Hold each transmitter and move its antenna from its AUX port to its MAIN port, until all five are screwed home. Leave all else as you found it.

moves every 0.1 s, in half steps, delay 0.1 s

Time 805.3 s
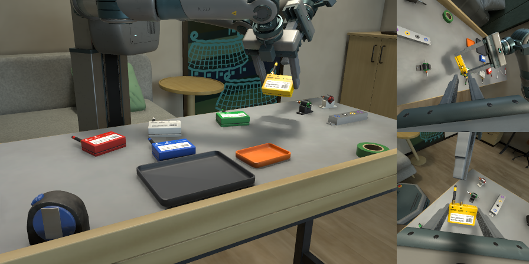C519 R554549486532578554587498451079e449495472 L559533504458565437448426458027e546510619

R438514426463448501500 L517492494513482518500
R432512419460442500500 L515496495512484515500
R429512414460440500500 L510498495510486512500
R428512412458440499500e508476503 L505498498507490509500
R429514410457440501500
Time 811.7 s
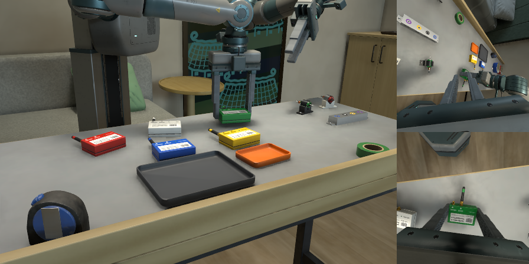C519 R521569479500600501598500521079e437490467 L563532502457566438464425445027e544504614

R546412519529532496500
R563436525539542493500
R576458526545548493500
R583468529548552490500
R585472529550552491500
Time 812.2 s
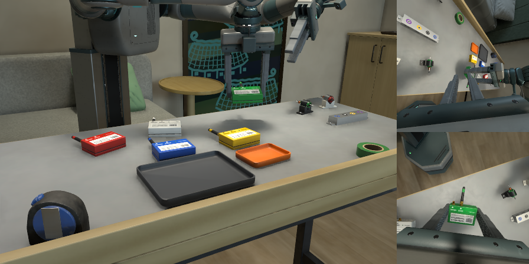C519 R532555482506597522600495496079e441487469 L563532502457566438464425445027e544504614

R583472529548552490500
R580474525546550491500
R575476521543548493500
R567478521539542493500e521526512
R558480517533536493500
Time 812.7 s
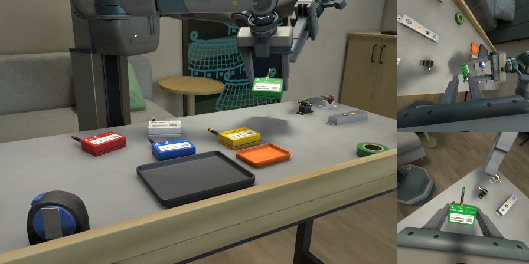C519 R548551487523585547592497461079e448493472 L563532502457566438464425445027e544504614

R546482513525530495500
R536484511521524495500
hold
hold
R503496503
